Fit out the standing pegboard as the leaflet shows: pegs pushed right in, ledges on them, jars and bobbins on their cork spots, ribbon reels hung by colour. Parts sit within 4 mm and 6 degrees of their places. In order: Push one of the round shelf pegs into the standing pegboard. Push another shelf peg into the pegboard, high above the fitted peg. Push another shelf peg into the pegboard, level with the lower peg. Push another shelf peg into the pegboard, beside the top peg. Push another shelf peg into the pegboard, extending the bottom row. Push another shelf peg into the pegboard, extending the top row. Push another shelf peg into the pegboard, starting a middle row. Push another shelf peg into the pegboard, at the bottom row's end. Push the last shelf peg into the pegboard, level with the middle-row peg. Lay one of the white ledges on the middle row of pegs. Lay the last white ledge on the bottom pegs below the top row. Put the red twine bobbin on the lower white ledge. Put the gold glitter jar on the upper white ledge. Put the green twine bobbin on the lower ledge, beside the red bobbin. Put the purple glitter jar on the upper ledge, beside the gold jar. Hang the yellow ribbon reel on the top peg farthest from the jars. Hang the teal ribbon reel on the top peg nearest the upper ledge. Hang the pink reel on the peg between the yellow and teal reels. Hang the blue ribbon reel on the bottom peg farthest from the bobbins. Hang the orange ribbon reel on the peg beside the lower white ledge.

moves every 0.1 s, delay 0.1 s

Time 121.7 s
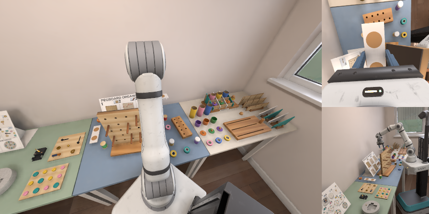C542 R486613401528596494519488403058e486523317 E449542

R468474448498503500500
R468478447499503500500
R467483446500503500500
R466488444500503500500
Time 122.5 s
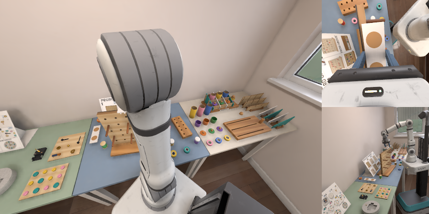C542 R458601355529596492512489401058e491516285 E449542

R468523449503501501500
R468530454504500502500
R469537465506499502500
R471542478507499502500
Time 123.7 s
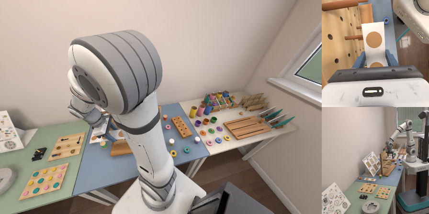C542 R434627335526596508514505401058e482517289 E449542

hold
R499501503
R499503507
R498505512500499501500
R497506515501499501500
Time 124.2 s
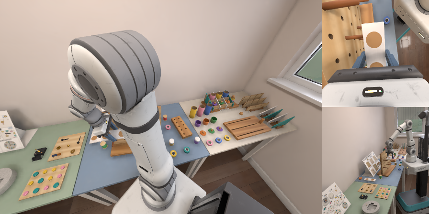C542 R434628337526596508514504401058e480517291 E449542

R497507514
R497507512
R498507509
R499507505
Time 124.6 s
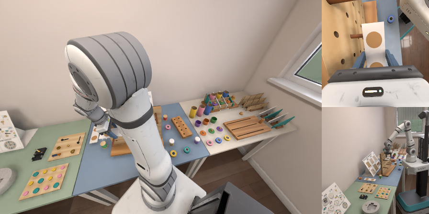C542 R433632343525596509515505401058e477518294 E449542

R500505502
R500503501
hold
hold
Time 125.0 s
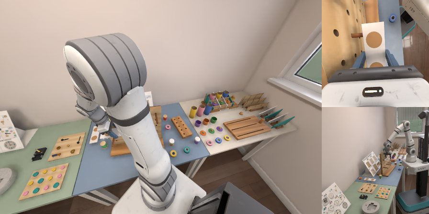C542 R432634344525596509515506401058e475518295 E449542

hold
R500500500500500500515
hold
hold
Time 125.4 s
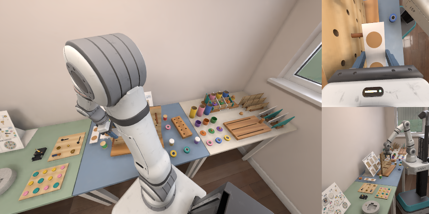C542 R432634344525596509515506401068e475519295 E449542

hold
R501498499
R501494499
R501489498
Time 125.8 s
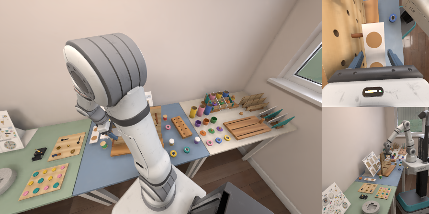C542 R433633344525596509515506401073e476518294 E449542

R501484495
R502485487
R504490476
R505496467
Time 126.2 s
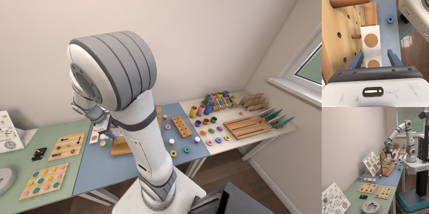C542 R433627338525596509515506401073e482517289 E449542

R506501462
R506507466
R505513476
R502516490
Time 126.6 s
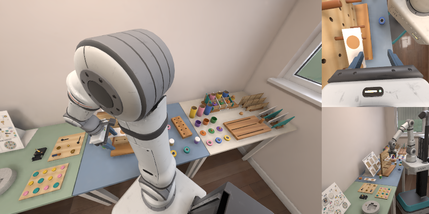C542 R436630325525596510515506401073e486516285 E449542

R499516502
R498511512
R497504517
R497500518
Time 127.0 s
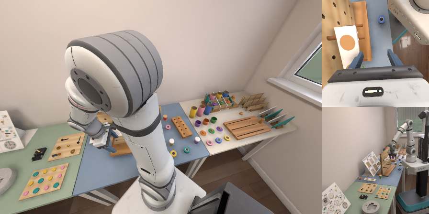C542 R435634328525596509515505401072e482517288 E449542

R498499515
R498499511
R499500506
R500500503
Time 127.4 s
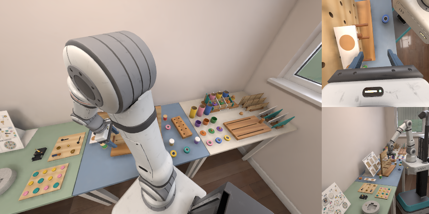C542 R434634333525596509515505401072e480517290 E449542

hold
hold
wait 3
R500497496
R500494492
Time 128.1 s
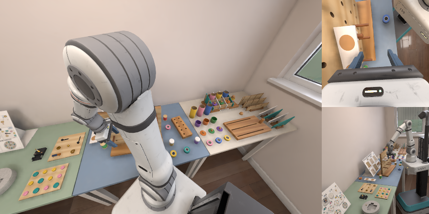C542 R434634332525596509515505401073e480517290 E449542

R500487488500503501500
R498480486500508502500
R492472489500514503500
R485468496499519505500
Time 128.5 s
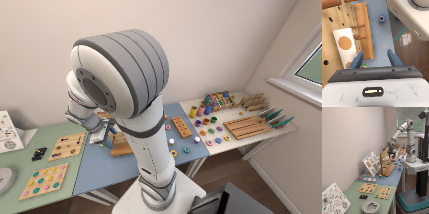C542 R433625328523597507503506400073e486516286 E449542

R479467506500522506500
R476468515500524507500
R474470522500523508500
R473472525501523508500
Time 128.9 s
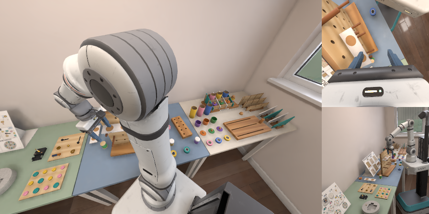C542 R421610335512599500465504406073e486516286 E449542

R472473526502522508500
R472474525502520508500
R478479520501515507500
R486486513501509505500
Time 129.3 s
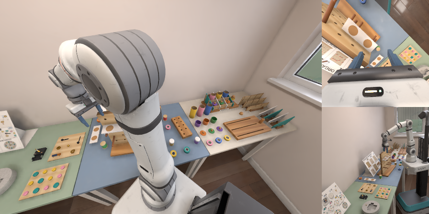C542 R412600343502600500443501418073e483517290 E449542

R494493506501504502500
hold
hold
R500500500
hold
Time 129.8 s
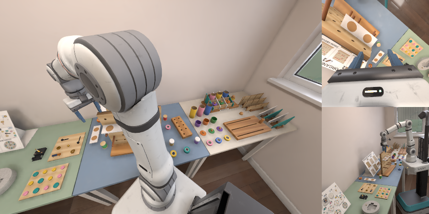C542 R410599345500600501440501420073e482517290 E449542

B500500495
B500500488
B500500477
B500500465
R501500501 B500500453
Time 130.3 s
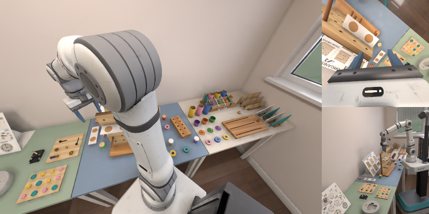C542 R410599345500600501440501420073e482517290 E449542

B500499442
B499499431
R500500500500501500500 B500498421
B500498413
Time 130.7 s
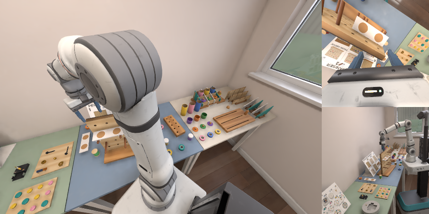C542 R410599345500600501439501421073e482517291 E449542

B500498404
R501500500 B499498396
B500496392
B501494388
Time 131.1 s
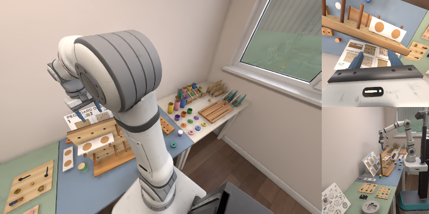C542 R411599345500600501439501421073e482517289 E449542

B499496383
R500499498500500500500 B498495379
B501490387
B501489392
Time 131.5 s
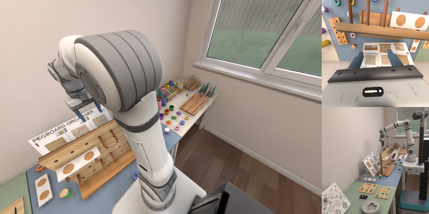C542 R411598346500600501439500421073e482517291 E449542

R499502503 B498493396
B499490397
B501484410
B498487413
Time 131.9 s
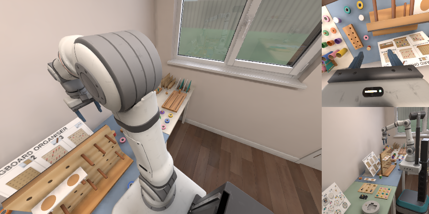C542 R411600345500600499439500421073e482517287 E449542

B497487412
B500482424
B500482427
B499483428
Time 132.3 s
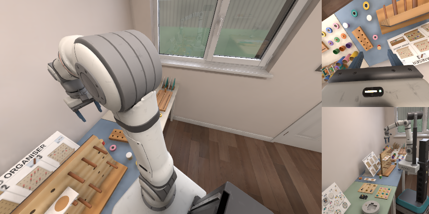C542 R411599345500600500439500421073e482517288 E449542

B502481437
R500500501 B504479452
R499502504 B503481464
B503481476
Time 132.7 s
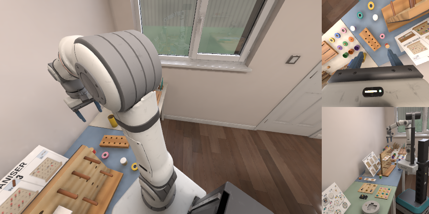C542 R411599345500600500439500421073e482517290 E449542

R500499497 B500479489
B494479497
R501499498500499500500 B487479501
B479481500
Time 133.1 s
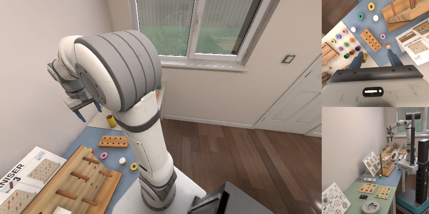C542 R410599345500600500440500420073e481517291 E449542

B471482501
B465482505
B459483508
R500500499 B454484510
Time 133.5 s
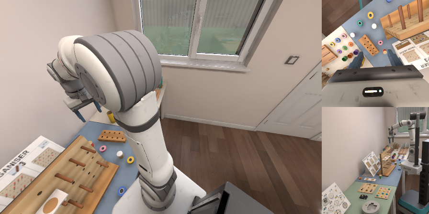C542 R410599345500600500440500420073e482517290 E449542

B450485513
B448486517
B447486519
B446487519
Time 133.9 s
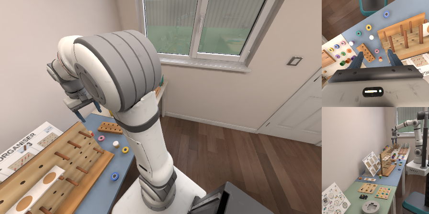C542 R410599345500600500440500420073e480517293 E449542

B447487519
B449488519
B454488517
B458489514
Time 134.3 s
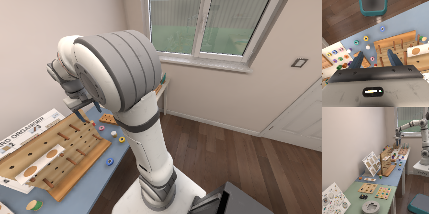C542 R410599345500600500440500420073e480517292 E449542

B463489512
B470489507
B477489504
B484489498
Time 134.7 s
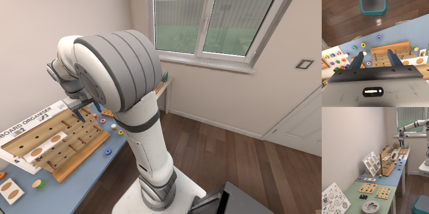C542 R410599345500600500440500420073e482517291 E449542

B493489493
hold
hold
hold
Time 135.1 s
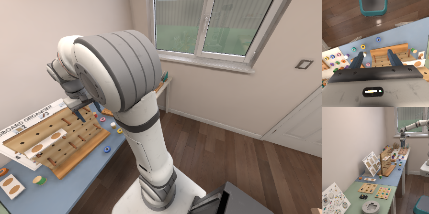C542 R410599345500600500440500420073e482517290 E449542

hold
hold
hold
hold
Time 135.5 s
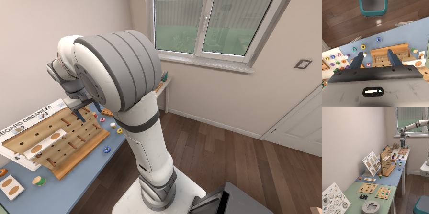C542 R410599345500600500440500420073e482517290 E449542

hold
hold
R500501500 B500500500
R500505500e500505500
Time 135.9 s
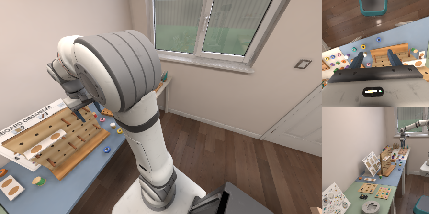C542 R410599345500600500440500420073e482517290 E449542

R501510499e500511500
R499516501e500517500
R499521501e500520500
R501525500e499521500
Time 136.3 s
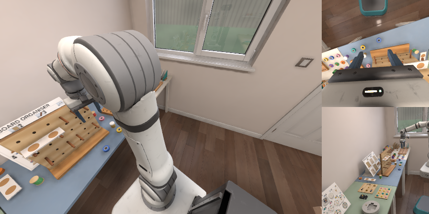C542 R410599345500600500440500420073e482517290 E449542

R501524499e499521500
R500523500e500521500
R500521500e500521500
R500521500e500521500
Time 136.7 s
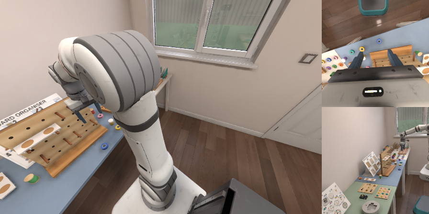C542 R410601345500600500440500420073e481516291 E449542

R500521500e500521500
R500520500e500521500
R500519500e500521500
R500520500e500521500
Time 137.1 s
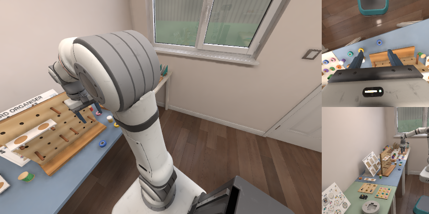C542 R410600345500600500440500420073e481517291 E449542

R500521500e500521500
R500521500e500521500
R500520500e500521500
R500521500e500521500
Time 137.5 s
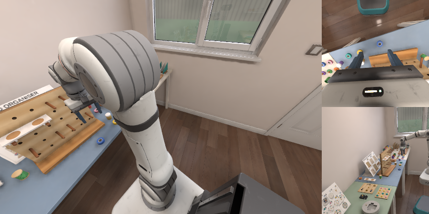C542 R410600345500600500440500420073e481517291 E449542

R500521500e500521500
R500520500e500521500
R500518500e501521499
R500513500e502520499
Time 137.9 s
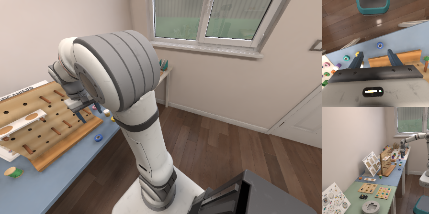C542 R410600345500600500440500420073e481517291 E449542

R500507500e501512499
hold
hold
hold
